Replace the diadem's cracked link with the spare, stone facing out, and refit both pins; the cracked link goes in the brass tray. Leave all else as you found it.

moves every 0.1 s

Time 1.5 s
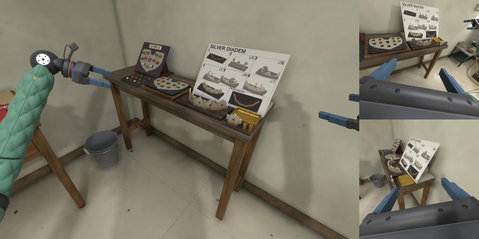C535 R620563364470525592588470536110e661648241 L428564420587539529530504405110e353625314

R500499499500500500460 L500499499
R495499503499498499460
R486501510496495497460
R477502518493491494460
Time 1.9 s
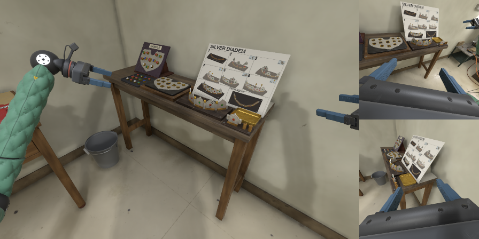C535 R616563368467530589585469542076e664645243 L428564421587539529530504405110e353625314

R471503523491489493460
R468504525490488492460
R468504525490487492500e520459540
R469503523490487492500e518457539
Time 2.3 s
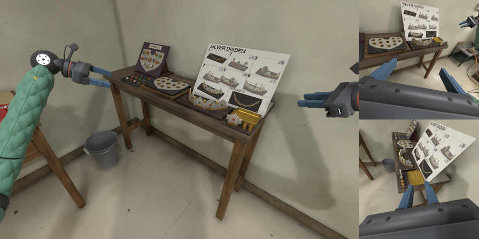C535 R602566379456547576572467562029e675627257 L428564420587539529530504405110e353625314

R471503522491488492500
R472502521491489493500e489489555
R470503522491488493500e476502564
R467503525490487492500e476494565
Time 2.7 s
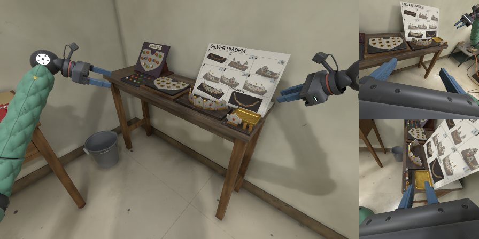C535 R589568390450562560555470578029e673619279 L428564420587539529530504405110e353625314

R467503525490487492500e477486560
R469502524490487492500e476486556
R470502523490488492500e473486554
R470502523491488492500e470486552
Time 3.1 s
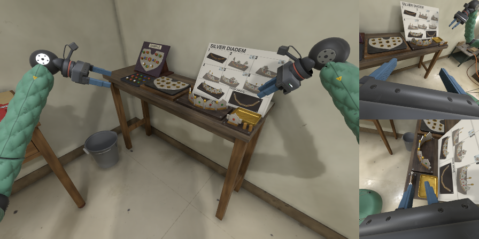C535 R577569399449575542538476589029e663612302 L428564420587539529530504405110e353625313

R469502524490487492500e468484551
R471503523490487492500e477472544
R476502519491488492500e490460533
R481502515491489492500e493460527
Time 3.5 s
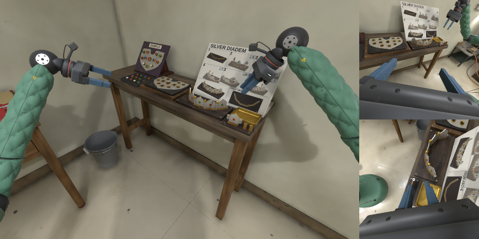C535 R564572410454587517515488598029e654600320 L428564420587539529530504405110e353625313

R482502514492490494500e489465526
R481504516494492496500e488469523
R480505519496495497500e483480522
R478506521498497498500e475492524
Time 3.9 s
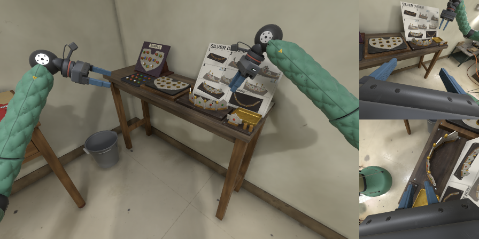C535 R554574418459591504504497600029e650586330 L428564420587539529530504405110e353625313

R477508521498497498500
R478509520498497498500
R482507517498498498500
R488505511499498499500e485492513 L501497498
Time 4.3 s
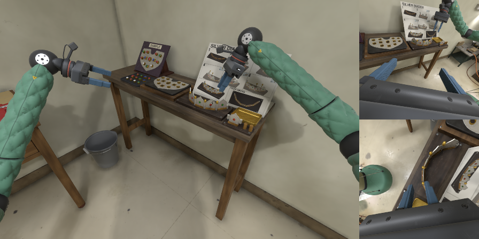C535 R545578426462592499499501600029e639584339 L429564419587539529530504405110e353625312

R495501504e495491506
Re496499503
hold
R501499499500500500500
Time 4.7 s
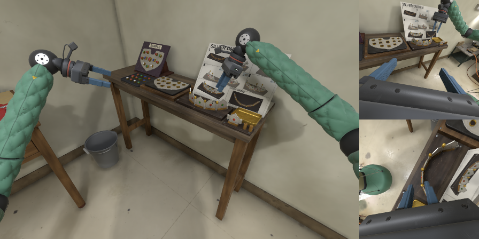C535 R544579427462592499499500600029e639582340 L428564419587539529530504405110e353625313

R501502499
R502510500
R503519501
R504525501
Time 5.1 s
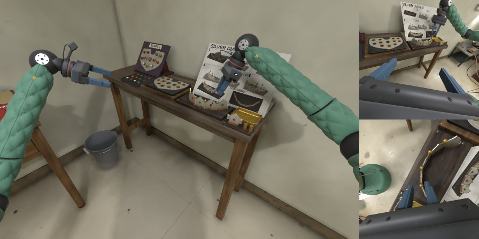C535 R545585428462592499499500600029e639585339 L428564419587539529530504405110e353625313

R503526501
R502523500
R501518499
R501513499
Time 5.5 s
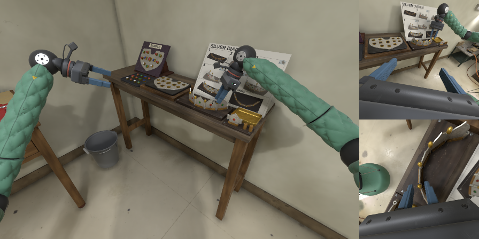C535 R545595428462592499498500600029e640589336 L428564419587539529530504405110e353625312

R501509499
R501504499
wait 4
R501498498
R502497498
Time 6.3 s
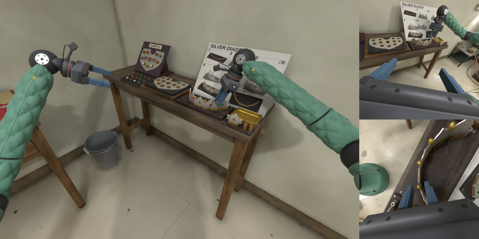C535 R546597428462592499499500600029e641591336 L428564419587539529530504405110e353625312

hold
hold
hold
R500498499500499500480
hold
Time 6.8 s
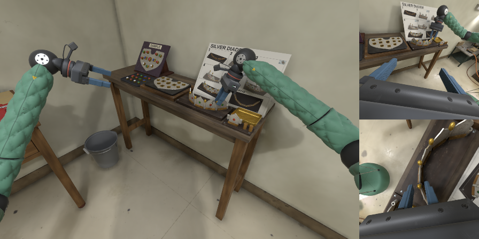C535 R546597428462592499498500600029e641591336 L428564419587539529530504405110e353625312

hold
hold
R501496499
R501488499500500500497
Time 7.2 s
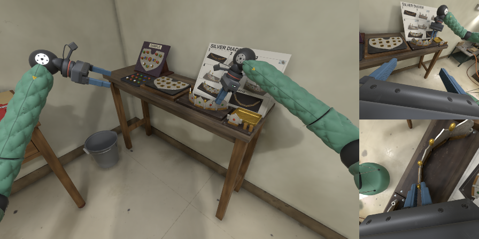C535 R546597428462592499498500600011e640590336 L428564419587539529530504405110e353625312

R501479499
R501472499
R502469497500501500500
R505468493500502500500
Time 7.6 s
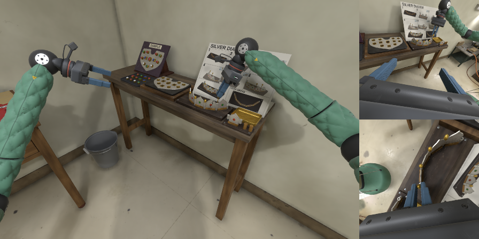C535 R546586428462592499498500600011e640585338 L428564419587539529530504405110e353625312

R508472488500505500500
R513483481500511500500
R518493476500515500500
R520498472500517500500
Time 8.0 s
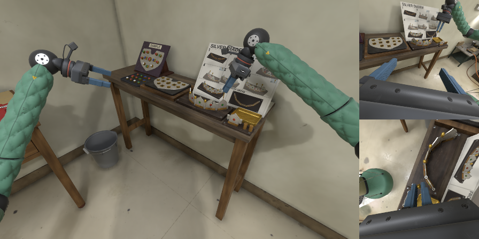C535 R551578420463593505513500599011e647583333 L429564419587539529530504405110e353625312

R521498470500517500500
R521499469500517500500
R522499469500518500500
R522499469500518500500
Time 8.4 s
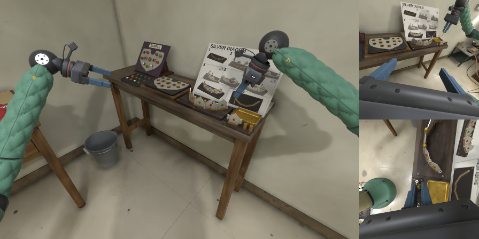C535 R560578408466593515540500592011e660584320 L428564419587539529530504405110e353625313

R521499470500517501500
R518500474500516501500
R515504479499514500500
R512513484499509500500
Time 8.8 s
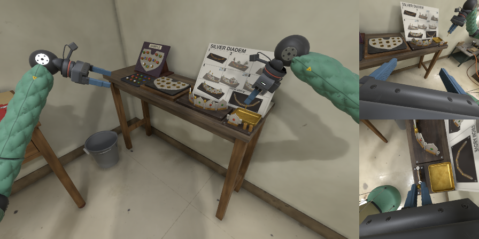C535 R568579397470592523561500579011e670584309 L428564420587539529530504405110e353625313

R508519489
R504519494500501500500
R501514497
R500510498
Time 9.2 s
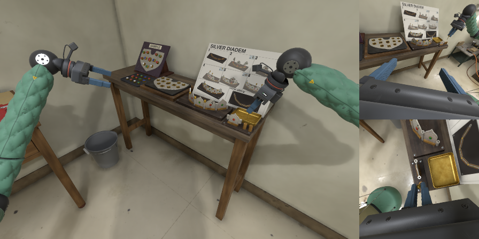C535 R570587394470592524564500577011e673586303 L428564420587539529530504405110e353625313

R500507499
R501504499
R501500499
hold
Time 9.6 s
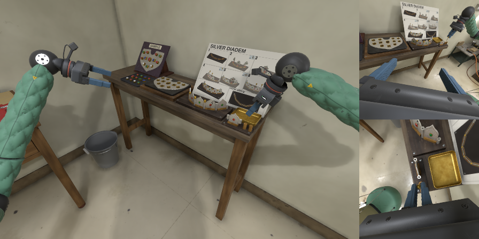C535 R570590394470592524564500577011e673587303 L428564420587539529530504405110e353625313

hold
R500502500
R499506501500500499500
R499508501
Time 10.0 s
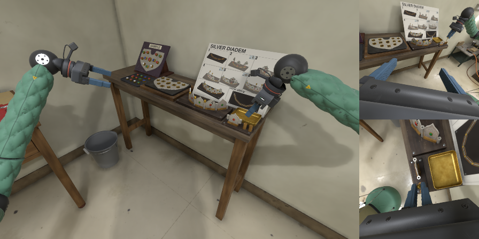C535 R570592394471593524564500577011e673588303 L428564420587539529530504405110e353625313

R500509500
R501510499
R500511498
R500511499
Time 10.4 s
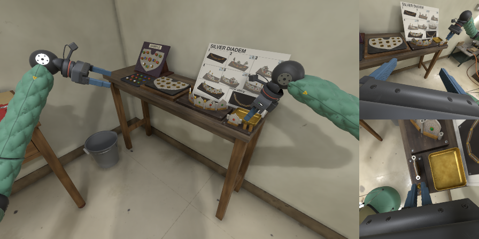C535 R570597394471593524564500577011e673590302 L428564420587539529530504405110e353625313

R501511499
R501507499
hold
hold
